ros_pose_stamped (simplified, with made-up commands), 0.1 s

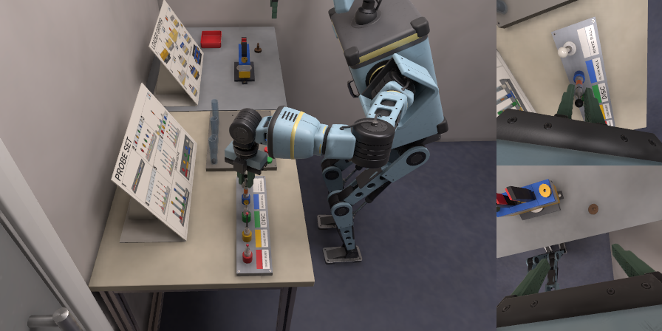R 380 -441 218, 0 0 -100, 0 -100 0, 110. L 511 456 93, 0 0 -100, -87 49 0, 18. Base. Camera 516 1237 935, -1 -71 -70, -100 2 0
right_pose: {position: {x: 0.3802, y: -0.4407, z: 0.2179}, orientation: {x: 1.000, y: 0.000, z: 0.001, w: 0.000}}
right_gripper: {position: 0.1100}
left_pose: {position: {x: 0.5107, y: 0.4562, z: 0.0932}, orientation: {x: -0.506, y: 0.862, z: -0.002, w: 0.001}}
left_gripper: {position: 0.0181}
base: {forward: 0.0000, left: 0.0000, turn_left: 0.000}

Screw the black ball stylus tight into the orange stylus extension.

right_pose: {position: {x: 0.3803, y: -0.4406, z: 0.2176}, orientation: {x: 1.000, y: 0.000, z: 0.001, w: 0.000}}
left_pose: {position: {x: 0.5107, y: 0.4561, z: 0.0932}, orientation: {x: -0.712, y: 0.702, z: -0.002, w: 0.001}}
base: {forward: 0.0000, left: 0.0001, turn_left: 0.000}
